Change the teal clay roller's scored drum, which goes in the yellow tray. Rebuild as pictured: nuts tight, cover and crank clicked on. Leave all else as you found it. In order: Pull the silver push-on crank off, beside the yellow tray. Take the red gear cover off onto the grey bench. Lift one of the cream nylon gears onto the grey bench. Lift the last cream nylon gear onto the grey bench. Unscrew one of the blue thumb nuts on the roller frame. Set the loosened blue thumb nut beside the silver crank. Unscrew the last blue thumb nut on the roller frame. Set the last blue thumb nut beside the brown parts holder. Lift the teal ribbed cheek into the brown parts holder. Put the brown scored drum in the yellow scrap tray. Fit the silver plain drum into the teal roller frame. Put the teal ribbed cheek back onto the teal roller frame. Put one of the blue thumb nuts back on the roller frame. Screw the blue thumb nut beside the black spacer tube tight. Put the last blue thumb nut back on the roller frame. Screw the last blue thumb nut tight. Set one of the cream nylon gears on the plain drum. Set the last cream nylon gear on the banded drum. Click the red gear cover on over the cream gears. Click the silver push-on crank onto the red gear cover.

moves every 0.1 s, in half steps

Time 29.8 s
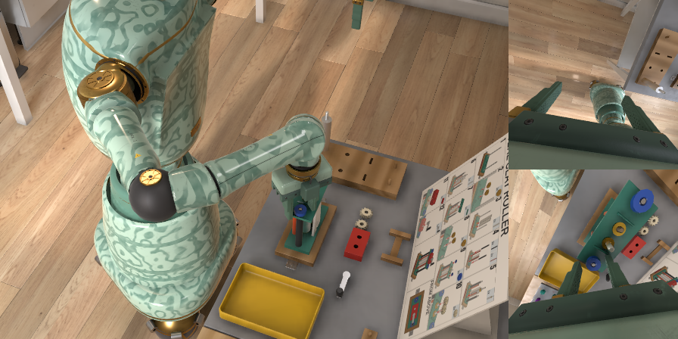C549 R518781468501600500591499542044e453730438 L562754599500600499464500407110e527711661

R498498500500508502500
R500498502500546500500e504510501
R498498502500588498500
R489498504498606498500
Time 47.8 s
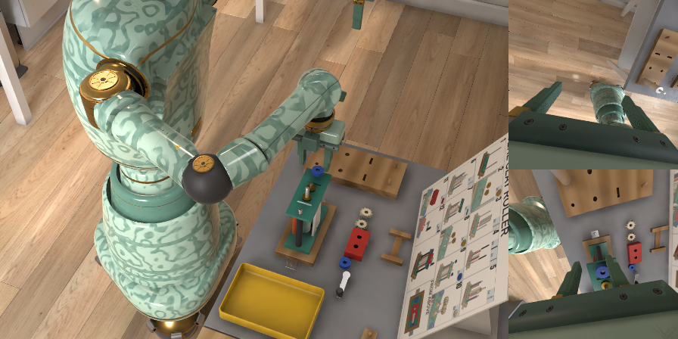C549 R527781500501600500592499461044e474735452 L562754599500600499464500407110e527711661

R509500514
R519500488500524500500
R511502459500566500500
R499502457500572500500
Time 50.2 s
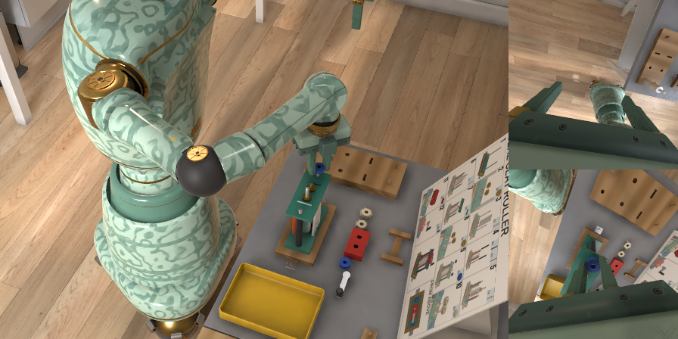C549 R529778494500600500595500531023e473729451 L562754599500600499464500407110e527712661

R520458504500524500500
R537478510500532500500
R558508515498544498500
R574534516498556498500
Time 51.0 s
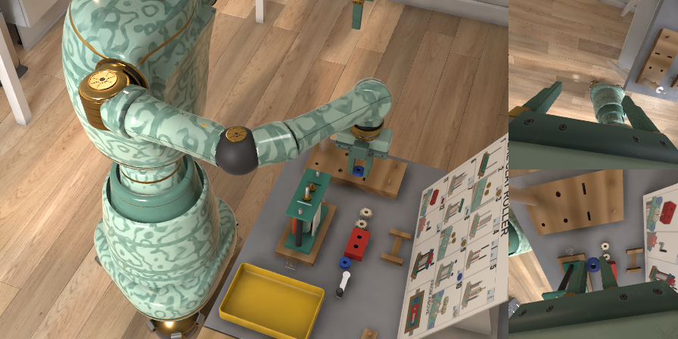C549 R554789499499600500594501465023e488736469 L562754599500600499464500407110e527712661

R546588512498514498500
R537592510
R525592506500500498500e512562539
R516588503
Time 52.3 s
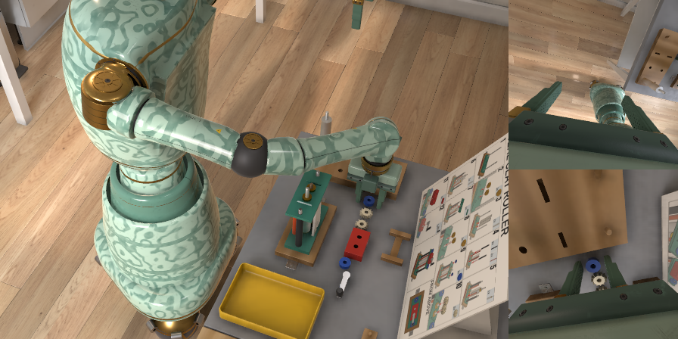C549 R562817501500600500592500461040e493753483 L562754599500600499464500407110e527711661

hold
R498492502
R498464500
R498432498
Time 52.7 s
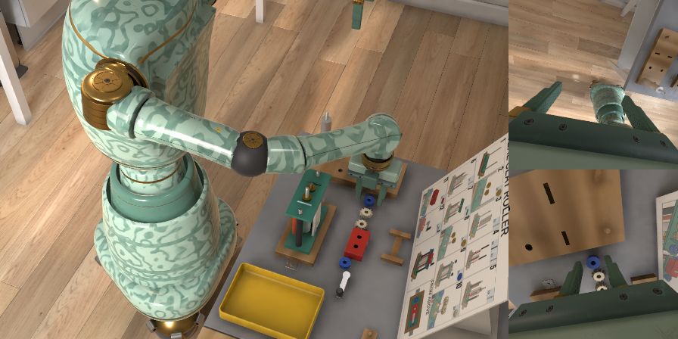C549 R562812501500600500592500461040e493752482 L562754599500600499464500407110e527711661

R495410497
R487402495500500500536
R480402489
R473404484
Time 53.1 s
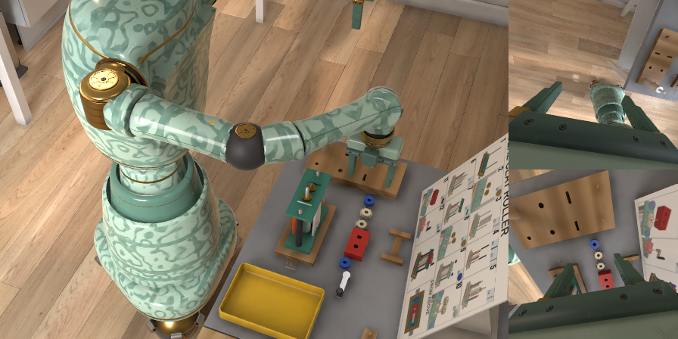C549 R559791500501600500592499461076e492740476 L562754599500600499464500407110e527711661

R461408479
R449416473
R436430466e456466437
R426442462e449476434
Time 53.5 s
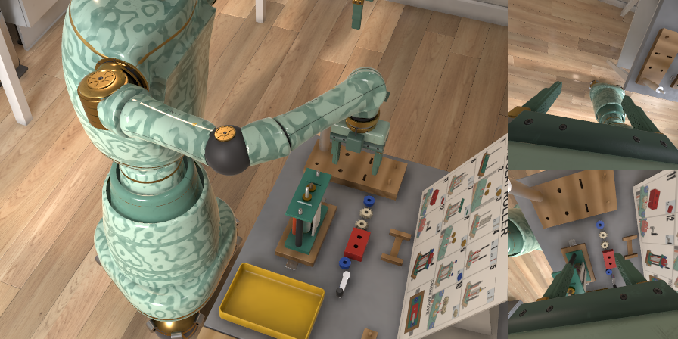C549 R547775493501600500592499461076e484730464 L562754599500600499464499407110e527711661

R419460458
R414478455
R414502455
R421522460
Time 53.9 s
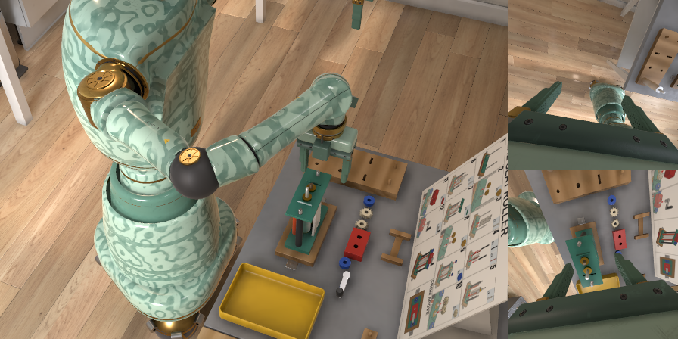C549 R531771485501600500592499461076e470728449 L562754599500600499464499407110e527712661

R444540474
R470548485
R489548494
R496538499
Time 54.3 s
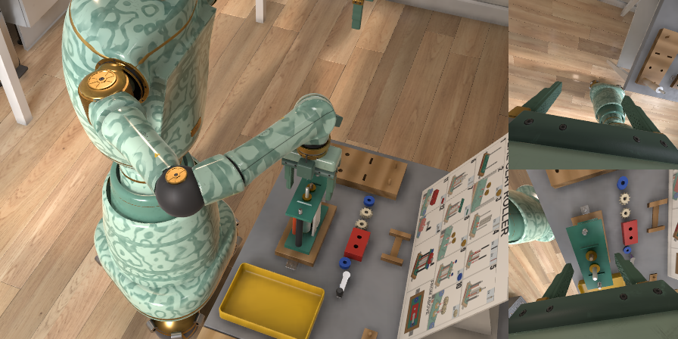C549 R524781481500600500592500461076e463734444 L562754599500600499464500407110e527712661

R498522502
hold
hold
R500498500500500500472
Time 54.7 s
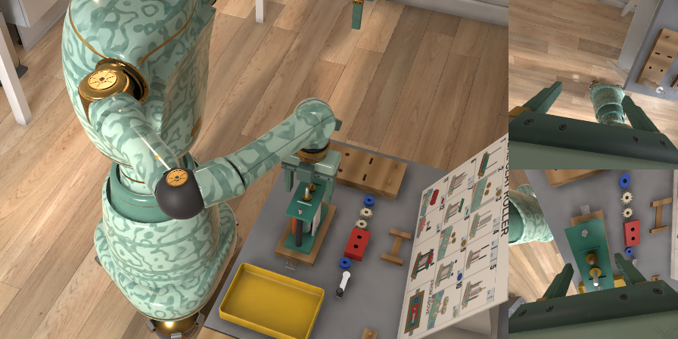C549 R524784481500600500592500461076e463736444 L562754599500600499464500407110e527711661

hold
hold
hold
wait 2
R498476500
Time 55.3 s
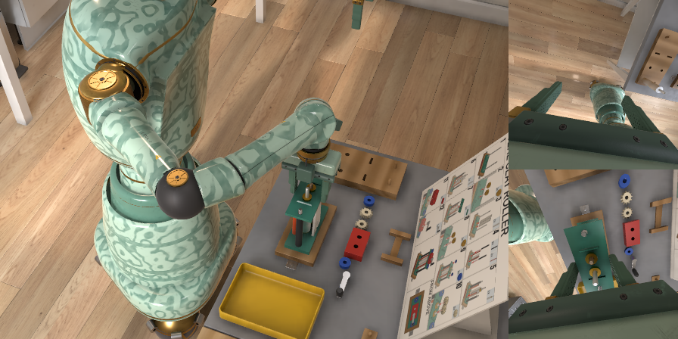C549 R524783481500600500592500461058e463736444 L562754599500600499464500407110e527712661

R498454500
R500444500
R501444504
R513452517
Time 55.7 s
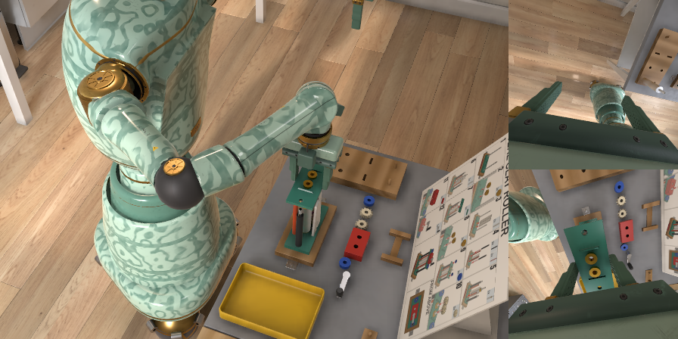C549 R524773482500600500592500461058e464729444 L562754599500600499464500407110e527711661

R528464533
R547482555
R562498575
R568516582e571514569
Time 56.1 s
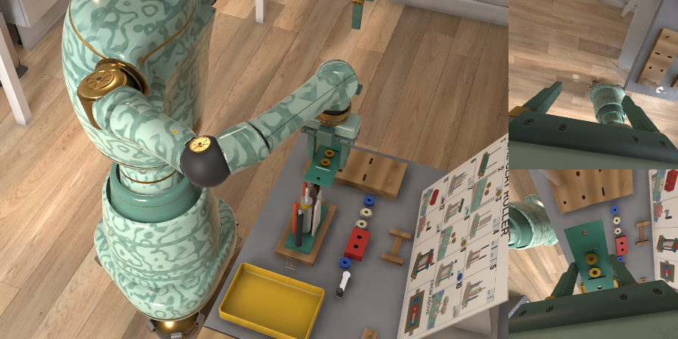C549 R535769495499600500592501461058e475726454 L562754599500600500464500407110e527711661

R569528580e566524572
R565540578
R562548575
R556560572
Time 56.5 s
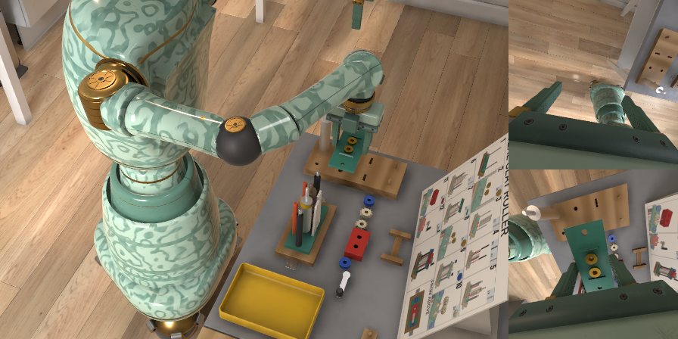C549 R549779511499600500592501461058e488731471 L562754599500600500464500407110e527711661

R552570564
R545580555
R537588547
R525596534
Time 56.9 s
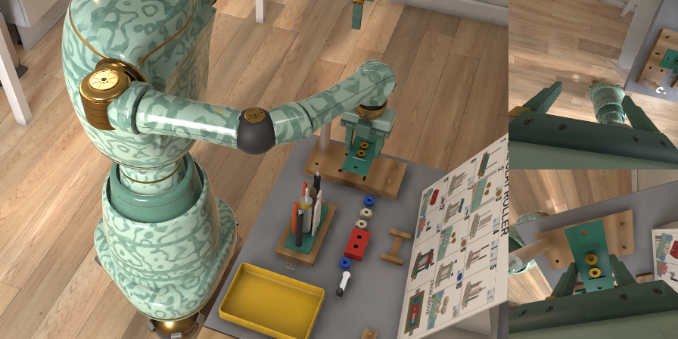C549 R558794521499600500592501461058e496740486 L562754599500600499464500407110e527711661

R516598520
R507576508
R502548502
R500522500
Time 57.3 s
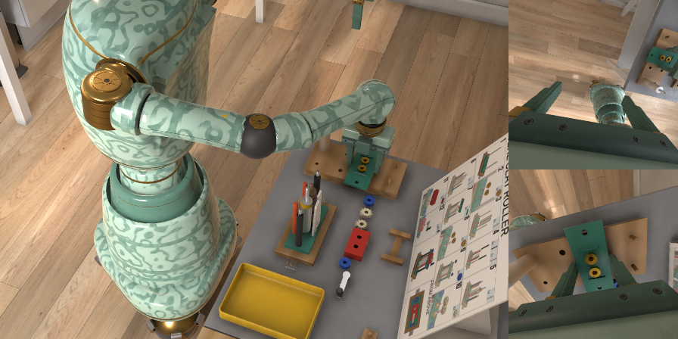C549 R560811524500600500592500461058e496750492 L562754599500600499464500407110e527711661

hold
hold
hold
R498500502500500500514
hold
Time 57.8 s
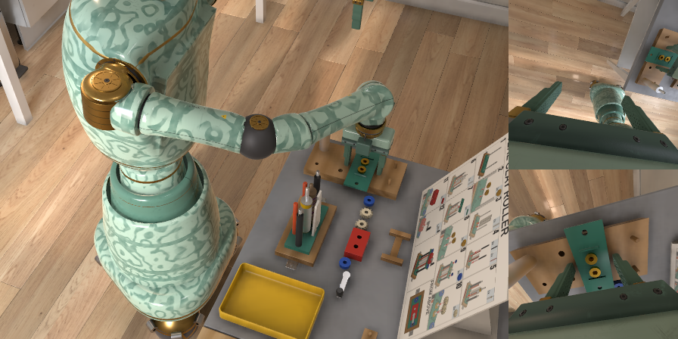C549 R560811524500600500592500461072e496750492 L562754599500600499464500407110e527711661

hold
R498498500
R497482495496500501500
R492454490489500504500
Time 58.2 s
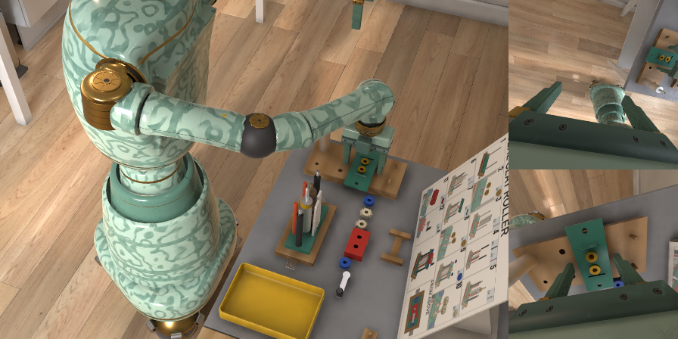C549 R560809523499600497592500461072e496749492 L562754599500600499464500407110e527712661

R480432477477500509460e503452505
R462420457464500515460
R450418440455500519460
R441420430451500520489
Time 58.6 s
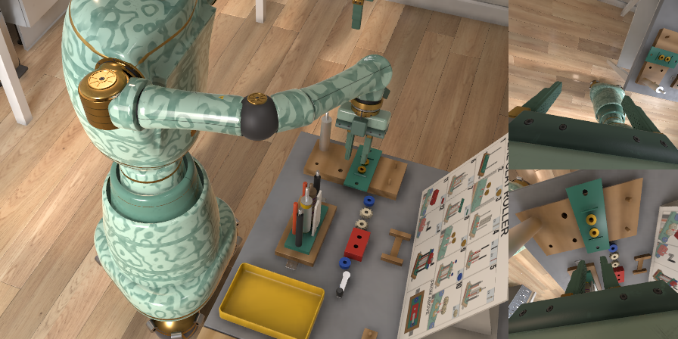C549 R552793514489595471592499461024e497736492 L562754599500600499464500407110e527711661

R438424427451500520500
R436426427450502522500
R434430426450502522500
R433434424450500522500
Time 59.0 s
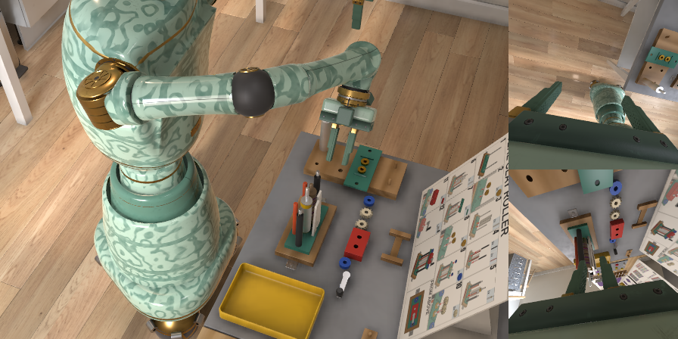C549 R538778498476576440592499462024e494720492 L562754599500600499464500407110e527711661

R433446424457500519500
R436464429468502514500e479460473
R447492443479502510500
R464524466
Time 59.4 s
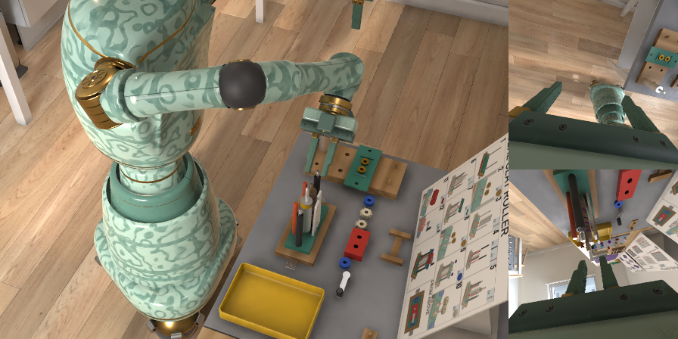C549 R526773485470560426592500462024e490711487 L561754598500600499464500407110e527711661

R483542484
R495542495
R496530499
R498514502
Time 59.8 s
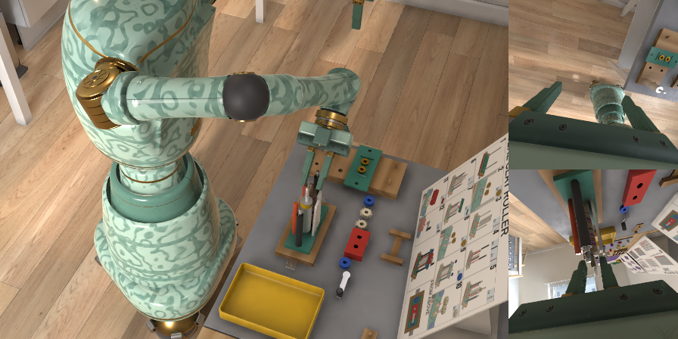C549 R524781484469560426592500461024e491716485 L562754599500600499464500407110e527711661

R498504500500500500476
R500498500
R500498500
hold
hold
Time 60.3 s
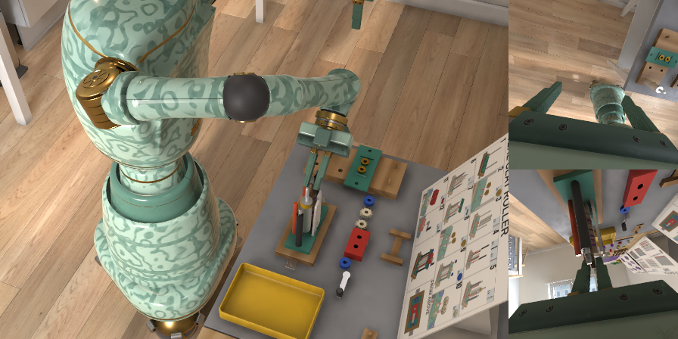C549 R524781484469560426592500461007e491716485 L562754599500600499464500407110e527711661

hold
hold
hold
R498462500
R498426500
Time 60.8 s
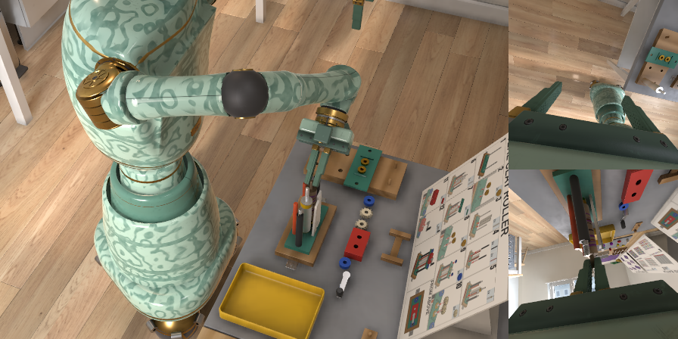C549 R525776483469560426592500461007e491714485 L562754598500600499464500407110e527711661

R498410502
R500410502
R500412500
R500412498
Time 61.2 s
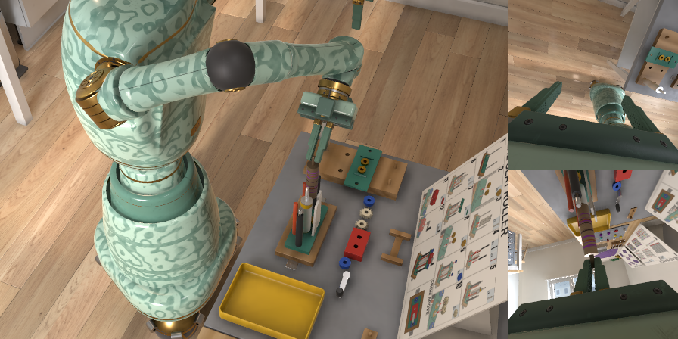C549 R524757484469560426592500462007e485700488 L562754599500600499464500407110e527711661

R497408497500502498500
R493408494501504494500
R481424484508514481500
R468446468517524467500
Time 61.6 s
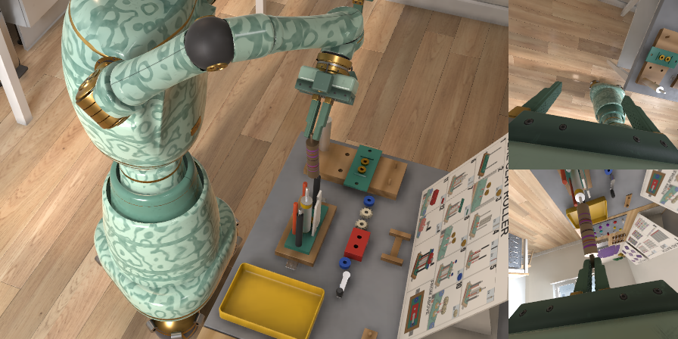C549 R522740482471567432589493455007e477689489 L562754599500600499464499407110e527711661

R454478449526530456500e433500377
R444508439529534453500e422528352
R441532434529536451500e409548353
R442546438529536449500e401568362
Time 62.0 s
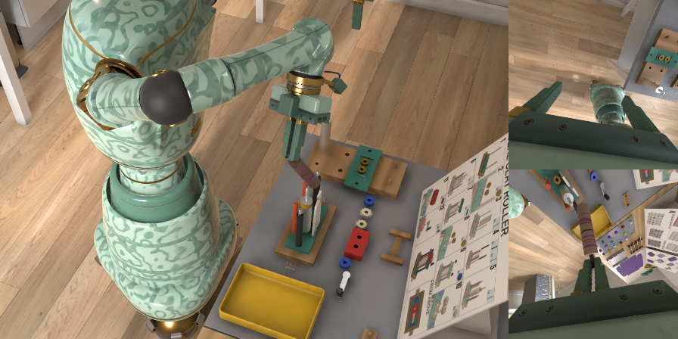C549 R510743468485587454569476432007e460693460 L562754598500600499464500407110e527712661

R445554443531536450500
R449558444531536450500
R451564444531536450500
R454566447532536448500
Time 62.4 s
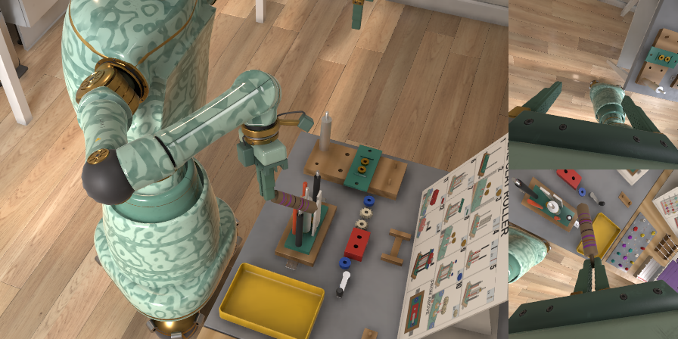C549 R500757456512596476537473411007e436715436 L562754598500600499464499407110e527711661

R456568448532536448500
R458570450531538450500
R460572450531536450500
R463574453529534449500
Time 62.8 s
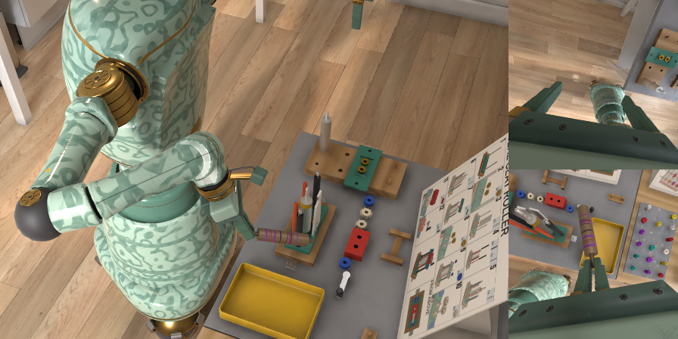C549 R493771446540591489507485401007e403736433 L562754598500600499464499407110e527711661

R464576457524530456500
R465582462519522469500e400532544
R471588471512510484500e438524530
R478588477
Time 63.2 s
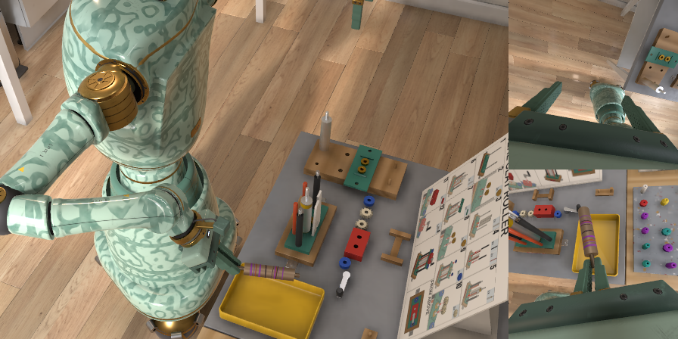C549 R486791438560580493488500401007e382743441 L562754599500600499464500407110e527712661

R488558487500500498500
R495526497
R498506500
hold
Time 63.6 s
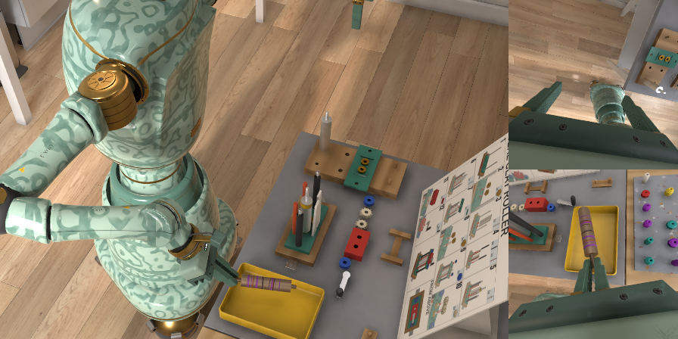C549 R485796436560580493488500401007e380743442 L562754599500600499464500407110e527712661

hold
hold
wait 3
R502498500
hold
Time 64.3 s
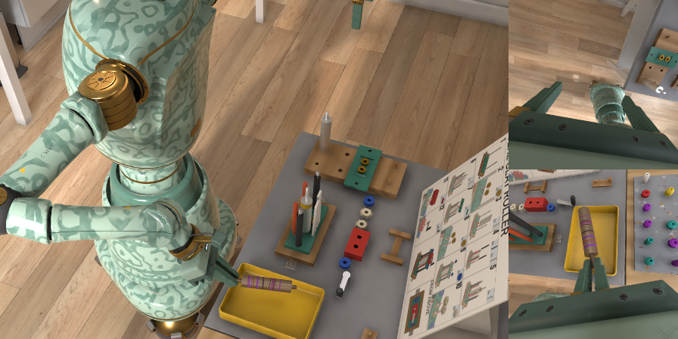C549 R485796436560580493488500401007e381743442 L562754599500600499464500407110e527712661

R500498502
R498498502498500498500
hold
R502502498
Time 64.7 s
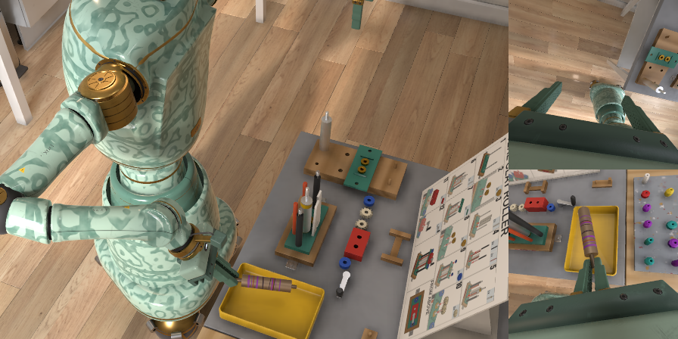C549 R485797436560580492488500401007e381743442 L562754599500600499464500407110e527712661

R522526494
R537550492
R530564492
R515562497
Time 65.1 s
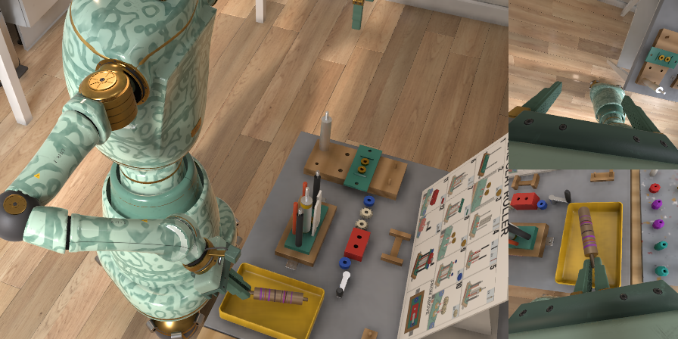C549 R491808434560580492488500401007e389743438 L562754598500600499464500407110e527712661

R504548501
R500532502
R498516500
R498506502
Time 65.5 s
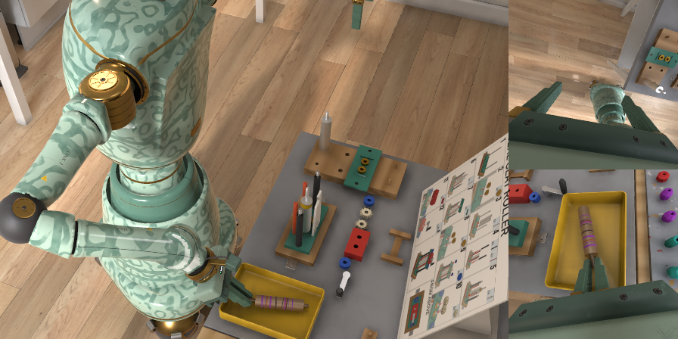C549 R491814434561579492488499401007e392743436 L562754599500600499464500407110e527712661

hold
hold
hold
R498502500502500502511
hold
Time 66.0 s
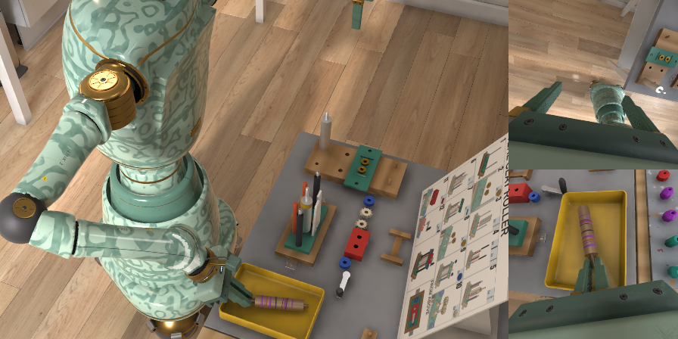C549 R491814434561579492488500401013e392743436 L562754599500600499464500407110e527712661

hold
hold
R500482500
R500454500
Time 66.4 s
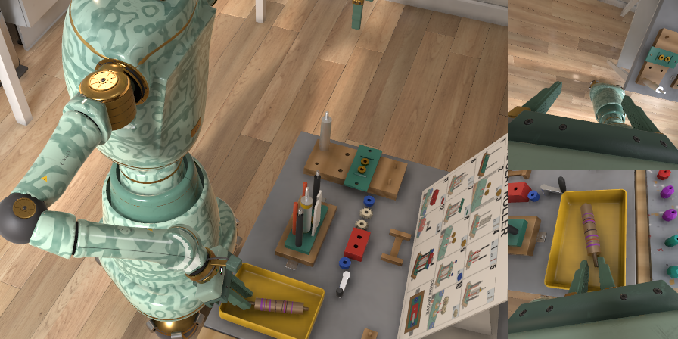C549 R491813434560580492487500401018e391743436 L562754599500600499464500407110e527712661

R504430511498496502500
R513422527497492505500
R522424550494482511506
R530432568491468514500
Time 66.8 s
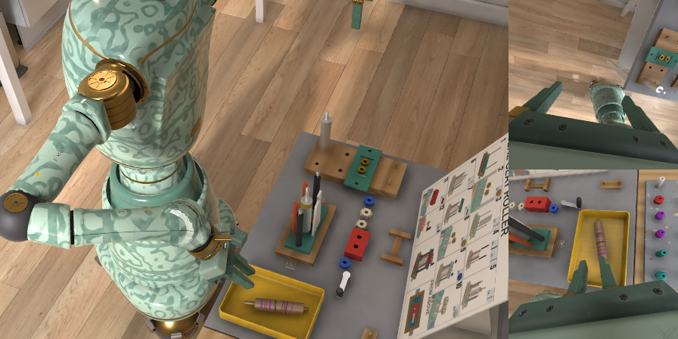C549 R494797440557582494495497400024e392741436 L561754599500600499464500407110e527712661

R536442581490460518500
R538448588489458520500e592476473
R537454592489458522500e603462477
R537456592487458522500e613456488
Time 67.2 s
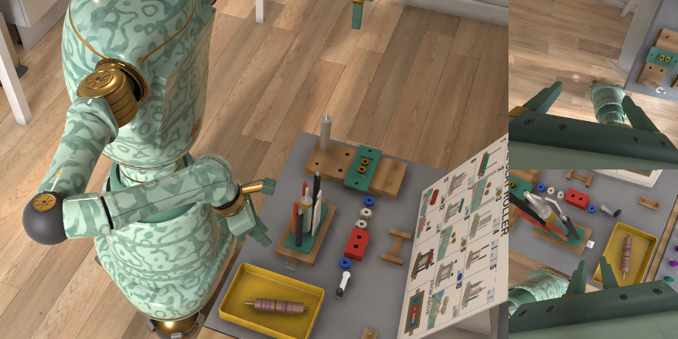C549 R501786459545589503526491404024e409736432 L562754599500600500464500407110e527711661

R537460592488458520500e615458496
R539466594489458520500e619454507
R539468592489458520500e621448520
R539468594489458520500
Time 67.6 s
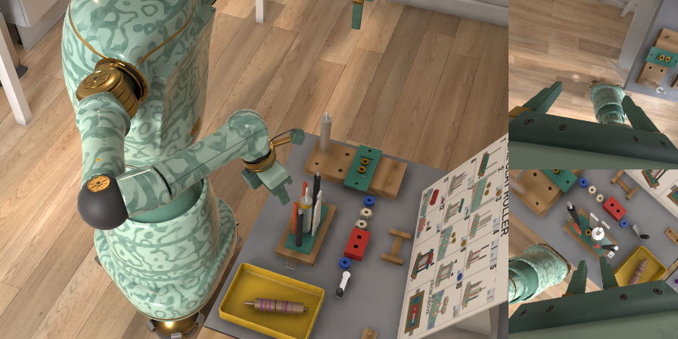C549 R510778479529595507556489418024e436726433 L562754598500600500464500407110e527711661

R537470594489458520500
R539472594489458520500
R539474594489460520500
R539478594488460520500
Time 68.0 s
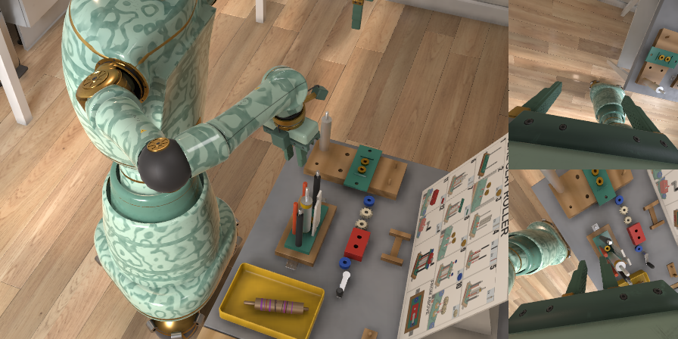C549 R518772499511599505580494440024e461716446 L562754599500600500464500407110e527711661

R539482592490462516500
R541484595493468513500
R543486595496480507500
R545490596498492502500
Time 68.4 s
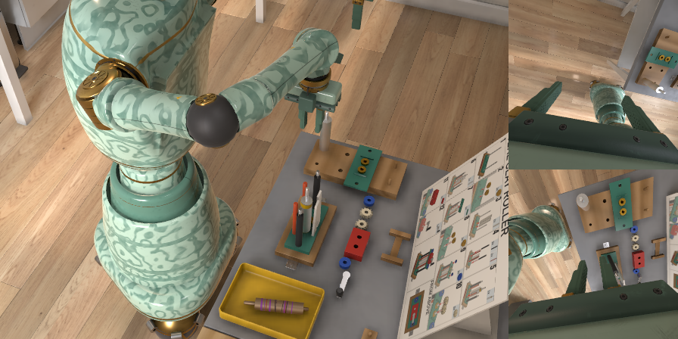C549 R527769520500600500592500461024e480710466 L562754599500600500464500407110e527711661

R545498596
R543510593
R537524576
R522540548
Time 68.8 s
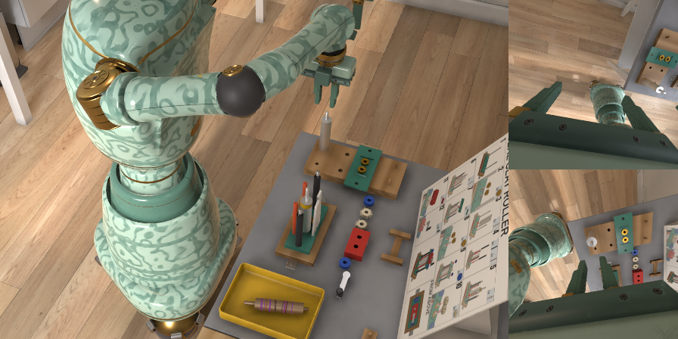C549 R536770537499600499592500462024e490712485 L562754599500600499464500407110e527711661

R511540523
R505526505
R500510498
hold
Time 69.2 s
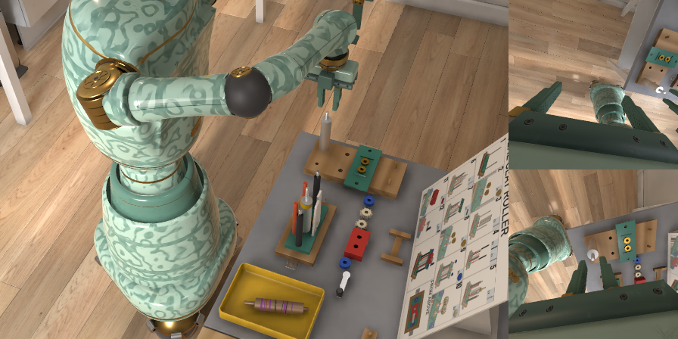C549 R538776542500600499592500461024e492716487 L562754599500600499464500407110e527711661

hold
hold
hold
hold
R498520502
